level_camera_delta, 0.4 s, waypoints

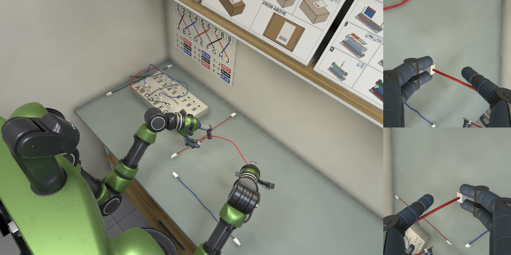R 206 1074 674, 16 87 47, -28 50 -82, 37, tips 0 -28 146, 12 26 146, -12 26 146. L 41 1074 859, 50 86 10, 85 -51 16, 41, tips 0 29 146, 12 -28 147, -12 -28 147. Base. Camera 1218, 0 76 65, 100 0 0

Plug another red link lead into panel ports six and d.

R463451529518476484499t500500500i500500501m500501501 L502452513510498489499t500500500i500501500m500501500 B500500500
